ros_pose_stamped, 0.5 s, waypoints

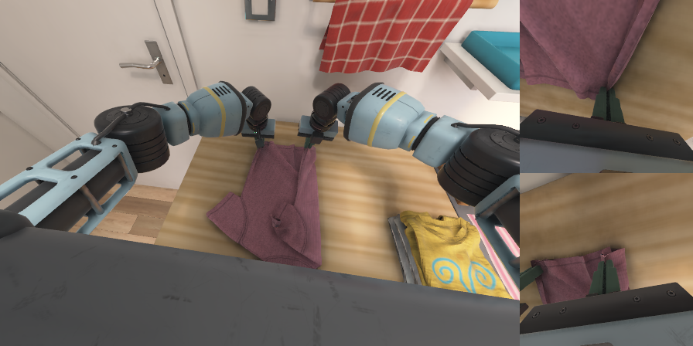R 654 -97 49, 22 7 -97, 0 -100 -8, 2. L 666 77 16, 21 -5 -98, 1 100 -5, 3. Base. Head 8 55. Camera 170 10 534, 57 8 -82, 14 -99 0
right_pose: {position: {x: 0.6541, y: -0.0973, z: 0.0490}, orientation: {x: -0.993, y: 0.005, z: -0.108, w: 0.037}}
right_gripper: {position: 0.0021}
left_pose: {position: {x: 0.6663, y: 0.0770, z: 0.0165}, orientation: {x: 0.001, y: 0.994, z: -0.025, w: 0.106}}
left_gripper: {position: 0.0029}
base: {forward: 0.0000, left: 0.0000, turn_left: 0.000}
head: {pan: 0.139, tilt: 0.959}

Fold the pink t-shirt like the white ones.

right_pose: {position: {x: 0.6611, y: -0.1548, z: 0.0588}, orientation: {x: -0.989, y: 0.005, z: -0.107, w: 0.103}}
right_gripper: {position: 0.0000}
left_pose: {position: {x: 0.6664, y: 0.0771, z: 0.0163}, orientation: {x: 0.001, y: 0.994, z: -0.025, w: 0.106}}
left_gripper: {position: 0.0055}
base: {forward: 0.0000, left: -0.0001, turn_left: 0.000}
